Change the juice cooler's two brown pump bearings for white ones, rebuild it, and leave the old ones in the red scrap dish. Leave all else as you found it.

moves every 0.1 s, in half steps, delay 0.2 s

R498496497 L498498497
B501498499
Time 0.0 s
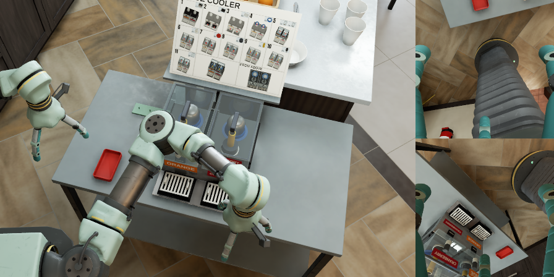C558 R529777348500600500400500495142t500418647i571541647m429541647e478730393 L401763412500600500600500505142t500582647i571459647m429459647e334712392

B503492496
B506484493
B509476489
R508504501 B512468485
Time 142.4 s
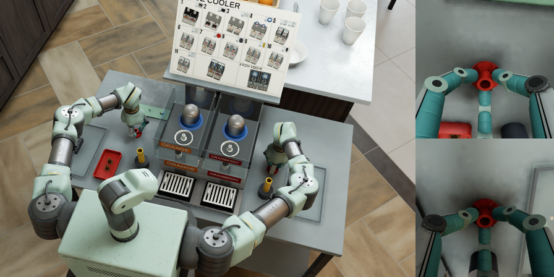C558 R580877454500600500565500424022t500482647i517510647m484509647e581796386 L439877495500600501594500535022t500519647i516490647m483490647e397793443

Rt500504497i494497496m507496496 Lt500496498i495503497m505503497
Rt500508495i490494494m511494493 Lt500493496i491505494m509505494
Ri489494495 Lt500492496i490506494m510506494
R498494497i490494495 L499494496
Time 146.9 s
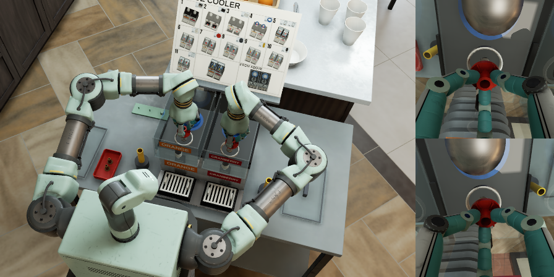C558 R532814445500600500565500424016t500485646i515509646m486508647e579765393 L490814455500600500594500534017t500517646i514492646m486492646e421753442

R493508498 L497512500
R496510498i490493495m510495495 L499512498
R496512498 L498512497
R498514497 L498514497
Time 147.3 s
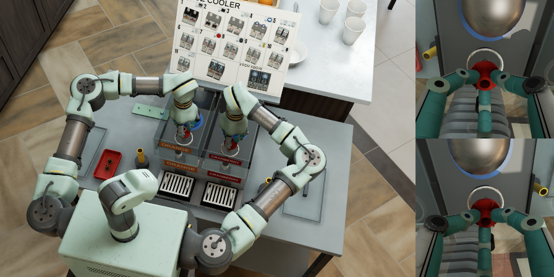C558 R531815445500600500565500424016t500485646i515509646m486508647e579766393 L490815456500600500594500534017t500517646i514492646m486492646e421754443

R498516497t500506498i491495496m509496496 L498516497
R499516498t500504498i492496496m507496496 L496518498
R497518500 L496518498
R497518500i492495496m507496497 L496518498
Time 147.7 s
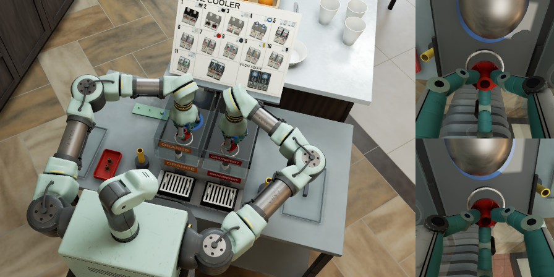C558 R531818445500600500565500424016t500485646i515508646m486508647e579768393 L491818456500600500594500534017t500517646i514492646m486492646e421755443

R497520500502500499500m507497497 L497518500
R498518497 L498520497
R498518497 L498518497
L498514497
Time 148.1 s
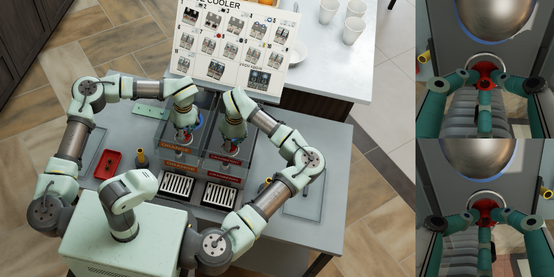C558 R531821445500600500565500424016t500484646i515508646m486508647e579770393 L490821456500600500594500534017t500517646i514492646m486492646e421757443

hold
hold
hold
hold
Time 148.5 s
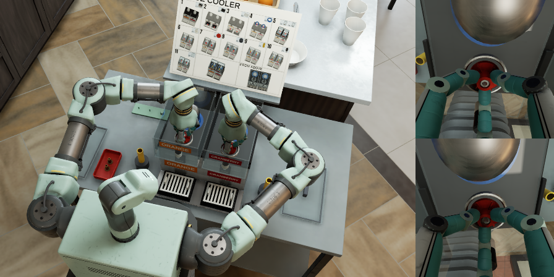C558 R531823445500600501565500424016t500484646i515508646m486508647e579771393 L490824456500600500594500534017t500517646i514492646m486492646e421759444

Rt500503499i496498498m503498498 Lt500498499i497502499m503502499
Rt500499500i499500500m501500500 L497496500t500499500i499500500m501500500
R497494500t500498500i501501500m499501500 L497494500t500502500i501499500m499499500
R497490500t500497500i502501500m498501500 L497490500t500503500i502499500m498499500
R497480500t500497500i503502500m497502500 L498480497t500504500i503498500m497498500
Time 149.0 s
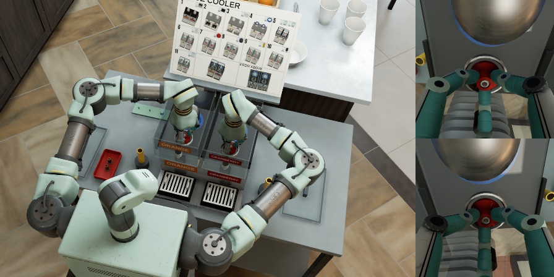C558 R531823445500600501565500424018t500483647i516509647m486508647e579771393 L490824456500600500594500534018t500517647i514491647m485491647e421759444

R498466497t500493500i507504500m493504500 L498466497t500507500i508496500m493496500
R498446497t500485500i513508500m486508500 L498446497t500515500i514492500m487492500
R498426497t500480500i517510500m482511500 L498428497t500519500i518490500m482490500
R499398498t500484500 L498400497t500515500m486492500
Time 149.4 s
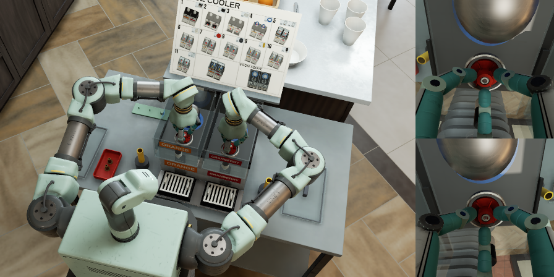C558 R531821445500600501565500424029t500477647i521511647m481511647e579770393 L491821456500600500594500534030t500524647i520489647m480488647e421758443

R498376497 L495376496
R505358494 L488358497
R518356487 L475354496
R548372474500502500500 L442372496500496500500
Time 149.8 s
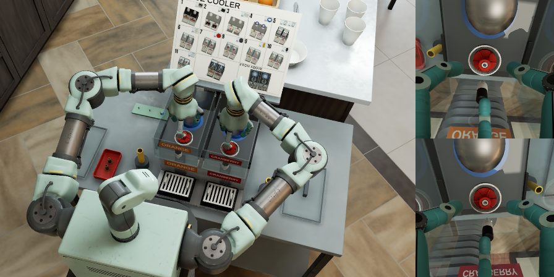C558 R531806445500600501565500424065t500459647i535520647m465520647e578761393 L490807456500600500594500534065t500541647i535480647m465480647e421749442

R580400460500506500500e531444442 L409398498500494500500e425444486
R608436447500508500500 L377434499500492500500e391470494
R623468441498510501500 L360466499500490500500
R629500439498512501500 L353500500500488500500
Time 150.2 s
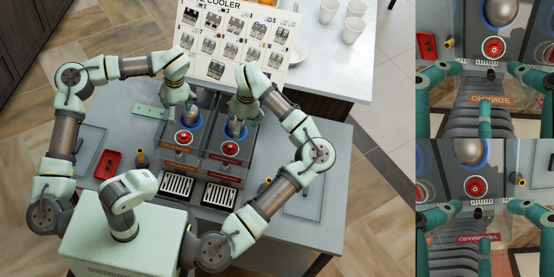C558 R539788441500600501564501423067t500459647i536520647m464521647e579748388 L482788456501600500593499536067t500541647i536479647m464479647e415736438

R628530440499512498500 L354528498500488500500
R612564447499514498500 L372564498498486501500
R591594455499512498500 L394596499498486501500
R563620468500512500500 L426622500498488501500
